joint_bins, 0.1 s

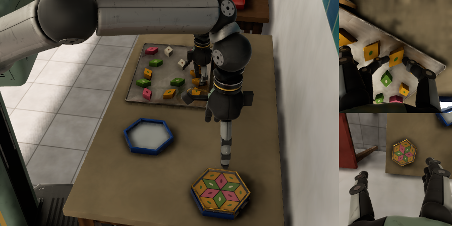R joints 128 29 -141 72 -73 40 34, 630 -341 1092, 0 0 -100, 0 100 0, 126, tips 0 -75 145, 23 74 147, 0 74 147, -23 74 147. L joints 94 24 -125 64 -62 16 -122, 645 257 832, 0 2 -100, 26 -97 -2, 27, tips 0 24 145, 23 -96 134, 0 -21 146, -23 -96 134. Torso joints 740. Base. Camera 489 -1002 1741, 2 76 -65, 100 -3 0

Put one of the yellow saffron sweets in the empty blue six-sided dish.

128 128 128 128 128 128 128 255 128 128 128 128 128 128 128 128 128 128 128 128 128 128 128 128 128 128 128 25 128 128 128 128 130 129 128 128 128 128 130 129 128 128 128 128
